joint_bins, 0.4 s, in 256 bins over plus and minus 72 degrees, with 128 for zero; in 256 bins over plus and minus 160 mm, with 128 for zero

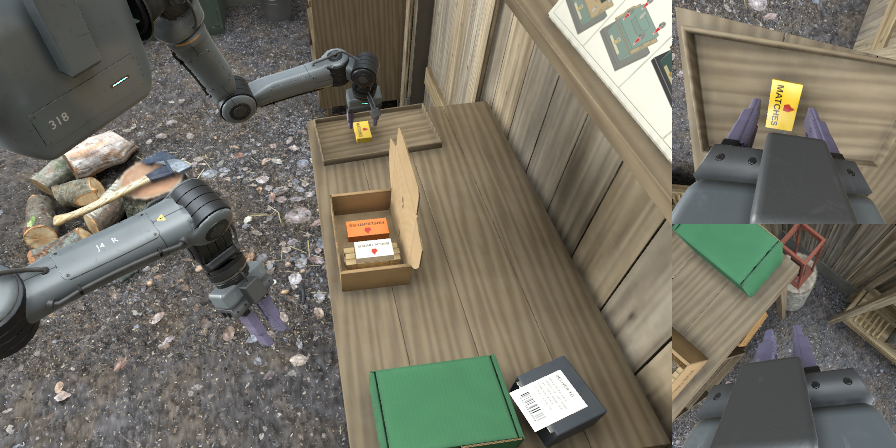R joints 77 25 -94 104 -82 -50 167, 528 -101 212, 58 -10 -81, -1 -99 11, 26. L joints -1 14 56 87 -35 -96 109, 253 653 56, -14 16 -98, 75 66 0, 64. Torso joints 579. Base. Camera 883 -363 989, -39 52 -76, 83 55 -5

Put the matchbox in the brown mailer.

128 128 128 128 128 128 128 70 125 130 124 120 131 137 130 157 128 128 128 128
